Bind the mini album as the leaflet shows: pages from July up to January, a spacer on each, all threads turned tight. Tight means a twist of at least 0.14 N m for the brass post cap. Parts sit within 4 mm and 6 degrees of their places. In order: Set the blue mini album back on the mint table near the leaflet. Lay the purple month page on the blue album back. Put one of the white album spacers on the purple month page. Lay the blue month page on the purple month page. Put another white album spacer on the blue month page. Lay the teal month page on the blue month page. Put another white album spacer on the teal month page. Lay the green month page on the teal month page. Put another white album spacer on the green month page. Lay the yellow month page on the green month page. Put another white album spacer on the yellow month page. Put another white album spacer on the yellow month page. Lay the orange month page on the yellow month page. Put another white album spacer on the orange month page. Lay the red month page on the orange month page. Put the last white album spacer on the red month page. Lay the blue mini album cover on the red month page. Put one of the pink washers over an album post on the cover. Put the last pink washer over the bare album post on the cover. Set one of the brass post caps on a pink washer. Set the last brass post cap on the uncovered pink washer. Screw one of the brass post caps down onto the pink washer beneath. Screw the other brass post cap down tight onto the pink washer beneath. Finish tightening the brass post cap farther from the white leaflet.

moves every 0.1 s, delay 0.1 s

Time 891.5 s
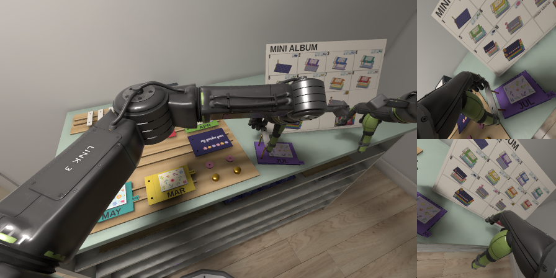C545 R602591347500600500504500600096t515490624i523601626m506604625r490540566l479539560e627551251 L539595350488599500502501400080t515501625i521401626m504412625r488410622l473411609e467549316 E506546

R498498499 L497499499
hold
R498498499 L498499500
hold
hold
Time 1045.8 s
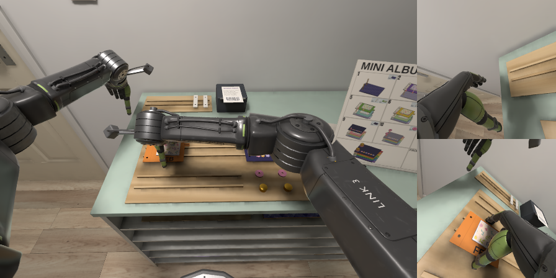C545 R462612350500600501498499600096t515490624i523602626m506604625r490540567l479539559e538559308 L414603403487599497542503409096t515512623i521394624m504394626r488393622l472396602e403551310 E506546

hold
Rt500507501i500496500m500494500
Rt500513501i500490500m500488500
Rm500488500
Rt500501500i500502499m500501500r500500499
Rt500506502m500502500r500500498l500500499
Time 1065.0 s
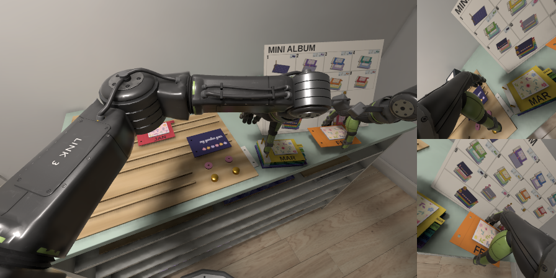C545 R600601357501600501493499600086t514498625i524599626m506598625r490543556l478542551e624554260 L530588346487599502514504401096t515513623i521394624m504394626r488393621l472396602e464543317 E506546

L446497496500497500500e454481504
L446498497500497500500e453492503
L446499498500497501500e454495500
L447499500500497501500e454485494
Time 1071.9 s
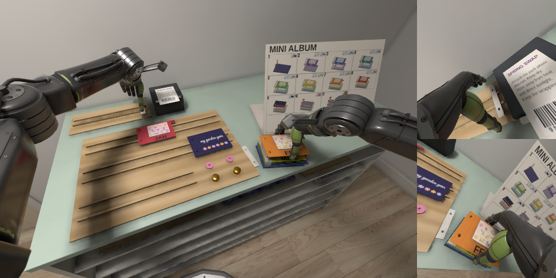C545 R557602347498600501492498600086t515498625i524599626m506598626r490543556l478542551e618555272 L425603408487599497541503409096t515513623i521394624m504394626r488393621l472396602e412549315 E506546

R500507499 L500514499499501499500
L499511499499500500500
Rt501511501 L500508499
L500504499
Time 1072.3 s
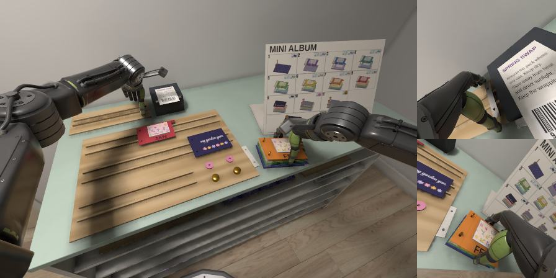C545 R557605347498600501492499600086t514498625i524599626m506598626r490543556l478542551e618556272 L425609408488599496540501408096t515513623i521394624m504394626r488393621l472396602e414552315 E506546

hold
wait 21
Rt499511501m501493500
hold
hold
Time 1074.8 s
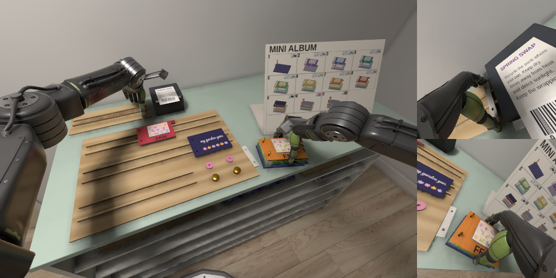C545 R557605347498600501492499600086t515498625i524599626m507598626r490543556l478542551e618556272 L425610408488599496540501408096t515513623i521394624m504394626r488393621l472396602e414552315 E506546

hold
Rt499510501m500494500 Lt500493502i500505502m500503500r500504500l500502501
Rt500504500i500498500m500497500 Lt500484502i500515502m500512500r500512500l500509505
Rt500499500i500501500m500501500 Lt500485501i500515501r500512500l500508504
Rt500497500i500503499m500503500 Lm500511500r500512500l500507503
Rt500496500i500503499m500505500 Lt500498501i500499500m500497500r500502500l500502501
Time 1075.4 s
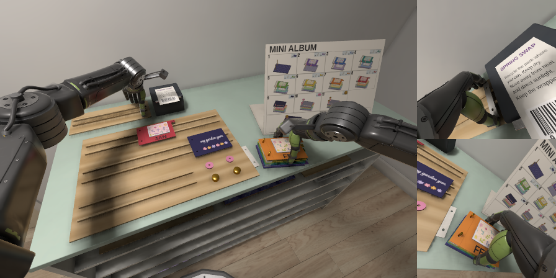C545 R557605347498600501492499600088t515497624i524600626m507599626r490543556l478542551e618556272 L425610408488599496540501408086t515504624i521403626m504403626r488403622l472402606e414552315 E506546

Rt500492499i500503499m500506500r500500503l500499503 Lt501493502i500502502m500496500l500498499
Rr500499504 Lt501487503i500507503m500497500
Ri500506498r500498507l501498506 Lt501487502m500501500
Rl500499504 Li499511502m500503500l499499500
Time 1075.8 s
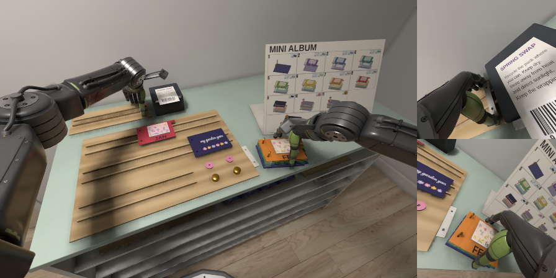C545 R557605347498600501492499600096t515490624i524601626m507605626r490542558l478541553e618556272 L425610408488599496540501408085t515501625i521400626m504402626r488405622l473406607e414552315 E506546

Rr500500504l500500503
Rr500500502l500500502 Lr500501500
Rr500500502
hold
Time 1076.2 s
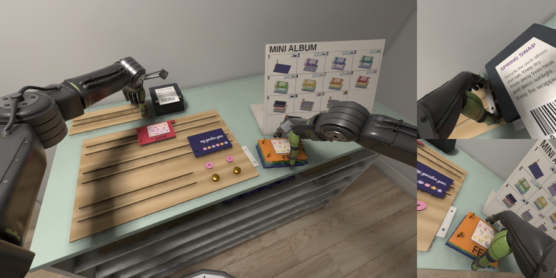C545 R557605347498600501492499600096t515488623i523603625m507606626r490541564l478540557e618556272 L425610408488599496540501408083t515501626i521400626m504405626r488406622l472405607e414552315 E506546

Rl501500501
Rr500499501
hold
Rl500499501
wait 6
L500492498
L500483498
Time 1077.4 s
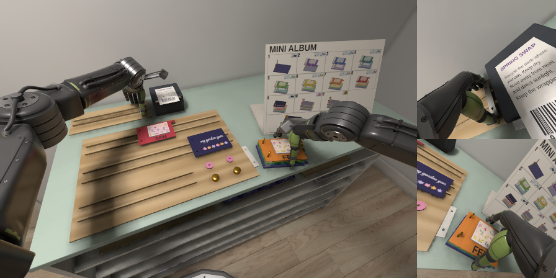C545 R557605347498600501492499600096t515488623i523603625m507606626r490540566l479539559e618556272 L425610408488599495540501408083t515501626i521400626m504405626r488406622l472405607e414552315 E506546

L502473498500501500500e499484498
L506466496
R500494499 L517462490500502500500
R500486499 L528464483500503500500
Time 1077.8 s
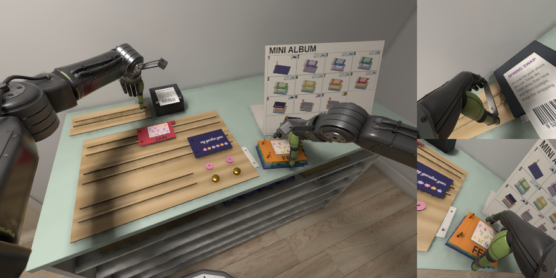C545 R557606347498600501492499600096t515488623i523603625m507606626r490540566l479539559e618557272 L427599407488599496539501408083t515501626i521400626m504405626r488406622l472405607e413547315 E506546

R503476500 L537474478500503500500
R507471499 L544486474500503500500
R521474499 L548495472499504500500e506492501
R537483499500500499500 L547497473499504500500
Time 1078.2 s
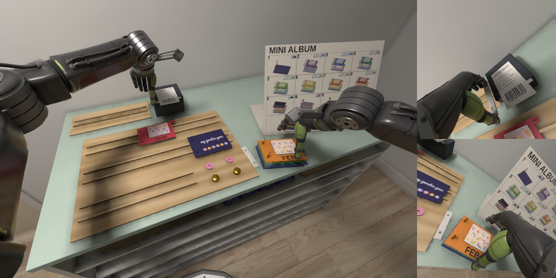C545 R559595347498600501491498600096t515488623i523603625m507606626r490540566l479539559e619554271 L444590397488599497535501406083t515501626i521400626m504405626r488406622l472405607e411541314 E506546

R546491498 L548498472499503500500
R549496498499500499500 L549498472500503500500
R549499498 L548499472500503500500e520496506
R547499499500501499500 L547500473499503500500e523495506
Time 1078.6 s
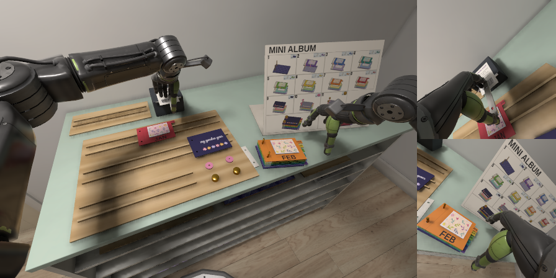C545 R579592346499600500492499600096t515488623i523603625m507606626r490540566l479539559e624552261 L465589386487599497530501405083t515501626i521400626m504405626r488406622l472405607e416539315 E506546

R541499499 L546499473499503500500e526495506
R534499499 L547499472500503500500
R525499499 L547499472500503500500t500490501i500512502
R518498499500500499500 L546499473499504500500
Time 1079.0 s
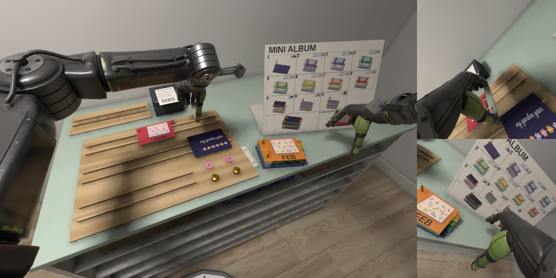C545 R597592346500600501492499600096t515488623i523603625m507606626r490540566l479539559e627552252 L487589374487599498526501403083t515501626i521400626m504405626r488406622l472405607e427537318 E506546

R509498499 L546499473499504500500
L546499473500503500500e537498501
L546499472500503499500e538496499
L547499472500503499500
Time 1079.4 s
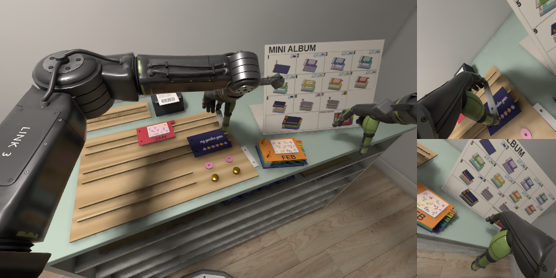C545 R600592346500600501492499600096t515488623i523603625m507606626r490540566l479539559e627552251 L507589362486599498521501402083t514501625i521401626m504405626r488406622l472405607e442536319 E506546

L546501473500503500500
R499499499 L544505474499503500500
L538508477500503500500
L531511481500502500500e531516494
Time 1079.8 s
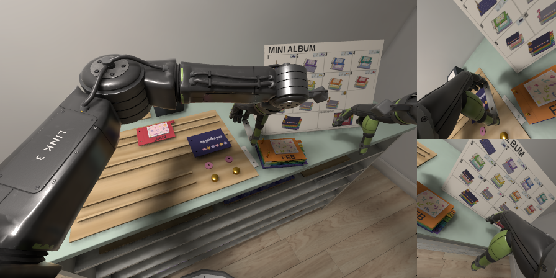C545 R600592346500600501492499600096t515488623i523603625m507606626r490540566l479539559e627552251 L528591351486599498516500401083t514501625i521401626m504405626r488406622l472405607e459537318 E506546

L523511486500502499500e523516495
Re500498501 L515510491e515512496
L507506495t502489501e511505497
R499497499500500500500 Le505502499
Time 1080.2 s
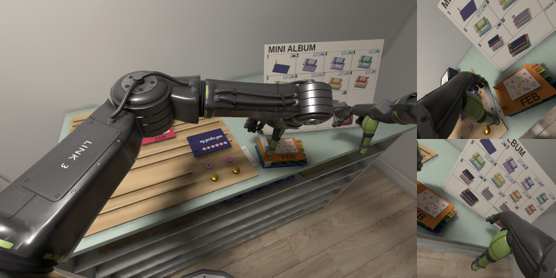C545 R600592346500600501492499600096t515488623i523603625m507606626r490540566l479539559e627552251 L537596346487599499514500401083t514501625i521401626m504405626r488406622l472405607e469543315 E506546

L498499499
L498499499500500500500
hold
hold
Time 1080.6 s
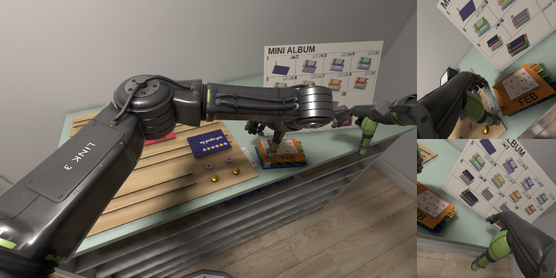C545 R600593346500600500492500600096t515488623i523603625m507606626r490540566l479539559e627551251 L537597346487599499514501401083t515501625i521401626m504405626r488406622l472405607e469544315 E506546

hold
R498498499 L498498500
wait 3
L502501499501501500500
L505503499502502500500
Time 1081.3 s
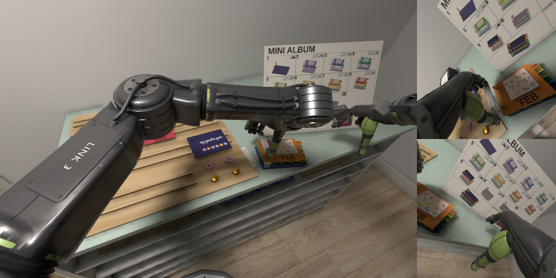C545 R600593346500600500492500600096t515488623i523603625m507606626r490540566l479539559e627551251 L537597346487599499514501401083t515501625i521401626m504405626r488406622l472405607e469544315 E506546

L505504499
L504505499
L501505499
L499505499
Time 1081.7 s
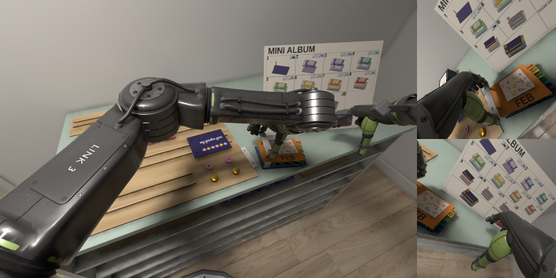C545 R600593346500600500492500600096t515488623i523603625m507606626r490540566l479539559e627551251 L539599346486599501512502401083t515501625i521401626m504405626r488406622l472405607e471545315 E506546

L499505499500500499500
L499505499
hold
L499500499
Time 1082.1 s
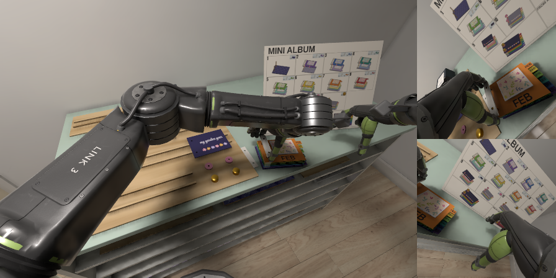C545 R600593346500600500492500600096t515488623i523603625m507606626r490540566l479539559e627551251 L540602346487599501512502401083t515501625i521401626m504405626r488406622l472405607e471547315 E506546

L499499499
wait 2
L499503499
L499506499
L499505499
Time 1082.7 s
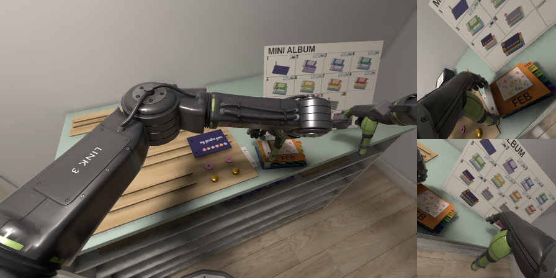C545 R600593346500600500492500600096t515488623i523603625m507606626r490540566l479539559e627551251 L540603346487599501512502401083t515501625i521401626m504405626r488406622l472405607e471548315 E506546

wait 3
L499502499
hold
hold
L498502500
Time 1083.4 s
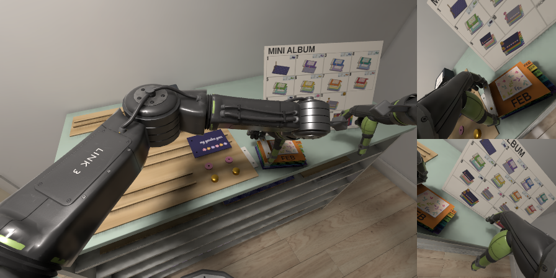C545 R600593346500600500492500600096t515488623i523603625m507606626r490540566l479539559e627551251 L540603346487599501512502401084t515502625i521401626m504405626r488406622l472405607e471548315 E506546

L498502499
hold
R499498500
L499502498
hold
hold
L499501499
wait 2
Lt501491501i499509501
L498500499t500497500i500503500
Lt500501500i500499500m500499500r500499500l500499500
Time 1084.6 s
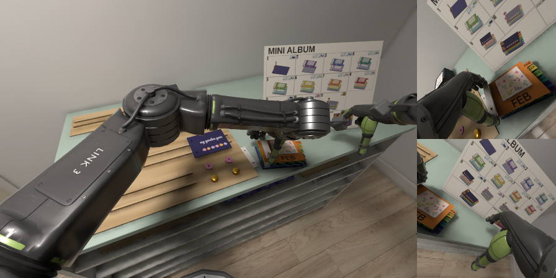C545 R600593346500600500492500600096t515488623i523603625m507606626r490540566l479539559e627551251 L540603346487599501512502401084t515502625i521401626m504405626r488406622l472405607e471548315 E506546

Lt500503500i500497500m500496500r500496500l500497499
Lt500505500i500496500m500494500r500494500l500496498
Lt500508498i500495499m500490500r500488500l500493496
Ll500493496
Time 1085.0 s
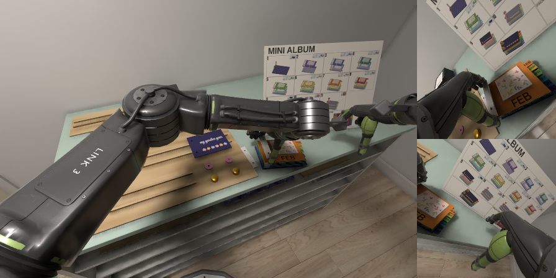C545 R600593346500600500492500600096t515488623i523603625m507606626r490540566l479539559e627551251 L539604346487599501512502401091t515506625i521398625m504402626r488403622l472403606e471548315 E506546

Ll500494497
hold
hold
hold
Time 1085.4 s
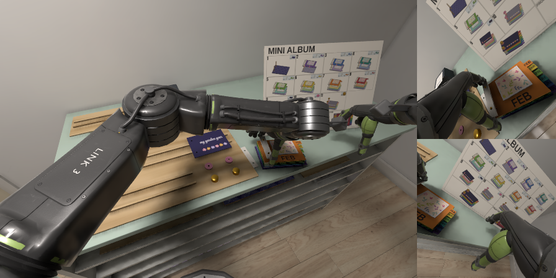C545 R600593346500600500492500600096t515488623i523603625m507606626r490540566l479539559e627551251 L539604346487599501512502401096t515511623i521394624m504394626r488393622l472395602e471548315 E506546

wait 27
L500496499t500489501i500509501m500509499r500509500l501507504
L500494499i500512501m500512499r500512500l501509505
Li500514501m500511500r500511500l500509504
Lt500498501i500498500r500504500l500503502
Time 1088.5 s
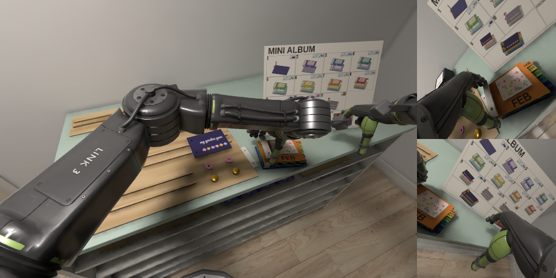C545 R600593346500600500492500600096t515488623i523603625m507606626r490540566l479539559e627551251 L540603346487599501512502401088t515504624i521402625m504401625r488401622l472401605e471548315 E506546

Lt500496501i500501501m500501501r500506500l500504502
Lt500490501i500506501m500501500
Lt501485501i500511501m500502500l500504502
Lt501482501i500512501m500504500
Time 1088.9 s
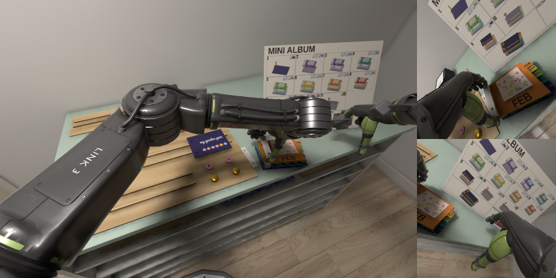C545 R600593346500600500492500600096t515488623i523603625m507606626r490540566l479539559e627551251 L540602346487599501512502401084t515502624i521401625m504406626r488409622l472407608e471548315 E506546

Li499512501m500503500
Lt501484501
L499497500i499513502
L499496500
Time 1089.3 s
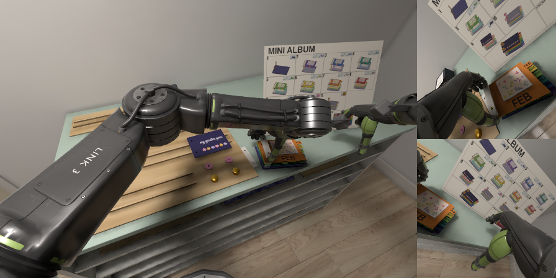C545 R600593346500600500492500600096t515488623i523603625m507606626r490540566l479539559e627551251 L540603346487599501512502401080t515500624i521401625m504410626r488410622l472409609e471548315 E506546

hold
hold
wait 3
L499500500
L499502500
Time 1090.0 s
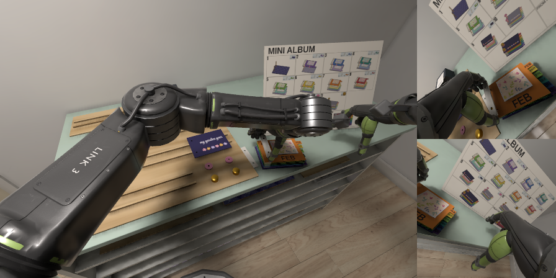C545 R600593346500600500492500600096t515488623i523603625m507606626r490540566l479539559e627551251 L540602346487599501512502401080t515500624i521401625m504410625r488410622l472409609e471548315 E506546

L499503499
L499502499
L499502499
L499503499
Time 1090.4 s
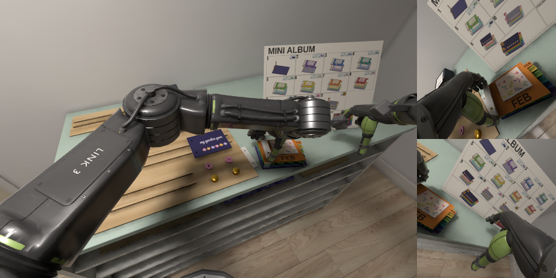C545 R600593346500600500492500600096t515488623i523603625m507606626r490540566l479539559e627551251 L540603346487599501512502401080t514500624i521401625m504410625r488410622l472409609e472548315 E506546

L499498499
hold
hold
hold
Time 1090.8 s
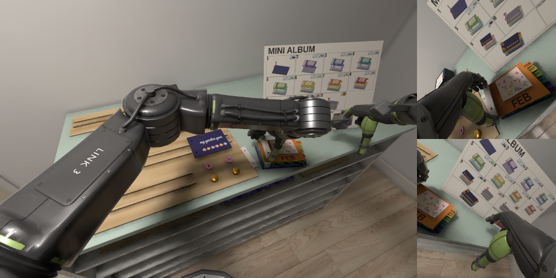C545 R600593346500600500492500600096t515488623i523603625m507606626r490540566l479539559e627551251 L540603346487599501512502401080t514500624i521401625m504410625r488410622l472409609e472548315 E506546

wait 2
Lt503486501i499514502
L498499499500499500500
L498499499500498500500
hold
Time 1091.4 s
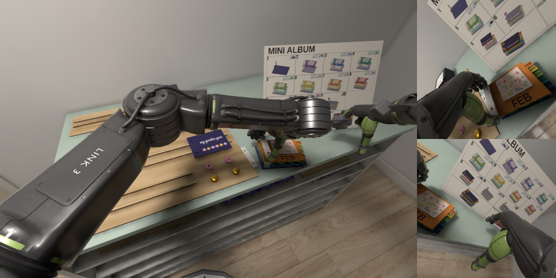C545 R600593346500600500492500600096t515488623i523603625m507606626r490540566l479539559e627551251 L540603346487599500513502401080t516500624i521401625m504410625r488410622l472409609e472548315 E506546

L499500499
L499501499
L499502499t500485501
L499502499
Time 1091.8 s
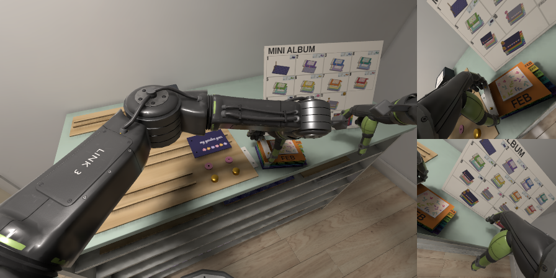C545 R600593346500600500492500600096t515488623i523603625m507606626r490540566l479539559e627551251 L540604346487599500514502401080t516501624i521401625m504410625r488410622l472409609e472549315 E506546

L499502499e501507500
hold
hold
hold
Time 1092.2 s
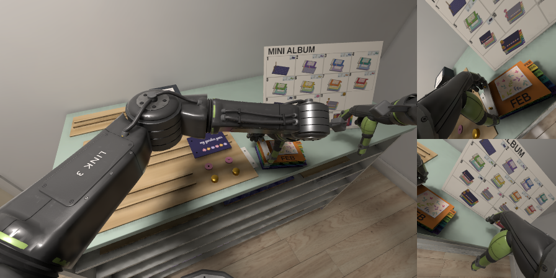C545 R600593346500600500492500600096t515488623i523603625m507606626r490540566l479539559e627551251 L540605346487599500514502401080t515500625i521401625m504410625r488410622l472409609e472551315 E506546

Rt500502501i500501500m500498500 Lt501486501
R499498499 L499498499t500493501i500506501
Lt500501500i500499500
Lt500502500i500497500m500497500r500497500l500498499
R499498499 Lt500504500m500495500r500495500l500496498
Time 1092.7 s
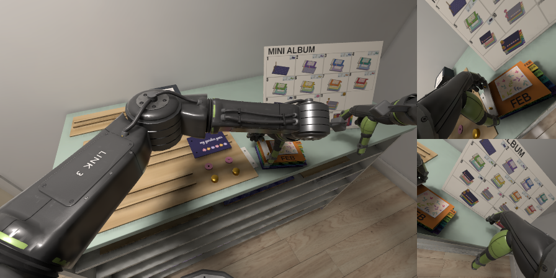C545 R600593346500600500492500600096t515490624i523604625m507604626r490540566l479539559e627551251 L540605346487599500514502401082t515502624i521400625m504410625r488410622l472409609e472551315 E506546

Lt500511499i500496500m500484500r500486500l500490495
L499497499i500495499
L499491499i500497500
R499497499 L497483499t500502500r500495500l499493497
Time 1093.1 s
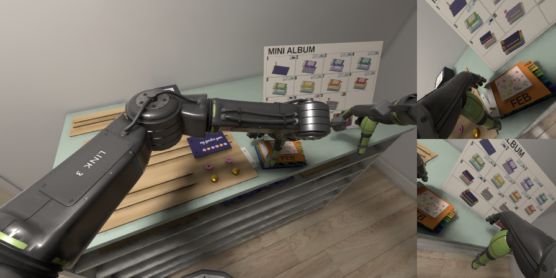C545 R600593346500600500492500600096t515490624i523604625m507604626r490540566l479539559e627551251 L540604346487599500514502401096t515511623i521394624m504395626r488397622l473404606e472551315 E506546

R498491499 L490476499r500497500l499494497
R496484500 L480474499l499493497
R486482503 L465483499501501499500
R474484506 L452493499501501498500e453495512
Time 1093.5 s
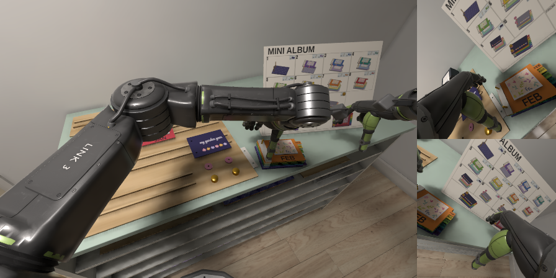C545 R599589346500600500492500600096t515490624i523604625m507604626r490540566l479539559e627551251 L534595346487599501513502401096t515512623i521394624m504394626r488393622l472397603e467546316 E506546

R461489509500499500500 L445498500
R453495511 L443499499500501499500
R449498512500499500500e486495532 L444498499500501499500
R448500511500499500500 L445499498500501499500
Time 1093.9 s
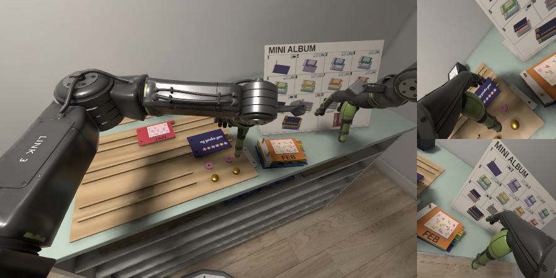C545 R582584351500600500491500600096t515490624i523604625m507604626r490540566l479539559e624550261 L511593346490599502512503401096t515512623i521394624m504394626r488393622l472396602e444545320 E506546

R448499511501499500500 L445499498500501499500e443499492
R447499511500498500500 L445500498500501499500e444500488
R448498512 L445499499500501499500e445501483
R448499513501499500500 L445499499500501498500e443502477
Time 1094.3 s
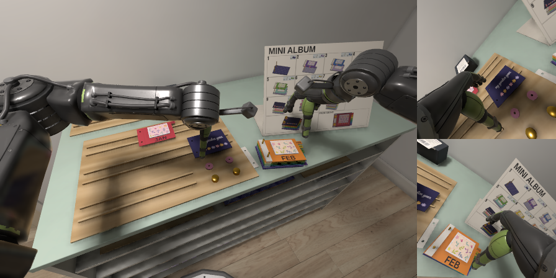C545 R559585356500600500489500599096t515490624i523604625m507604626r490540566l479539559e616549276 L487595345492600502510503401096t515512623i521394624m504394626r488393622l472396602e419546317 E506546

R448501512 L444500498e444504472
R447497512501499500500 L445497499500501499500e446503467
R448498511500498500500 L445499499501501499500e449503462
R448499512 L445500498501501499500e454503458
